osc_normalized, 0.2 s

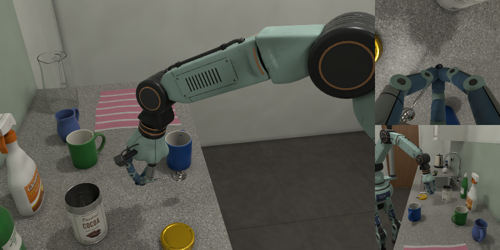R 619 120 107, 22 10 -97, 85 -51 14, 0, tips 0 -6 147, 6 5 147, -5 4 147. Camera 165 543 672, 49 -67 -56, -81 -59 -1

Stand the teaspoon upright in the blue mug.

[0.044, -0.090, 0.149, 0.117, -0.145, -0.119, 0.77, 0.000, 0.000, 0.000, 0.000, 0.000, 0.000, 0.000, 0.000, 0.000]
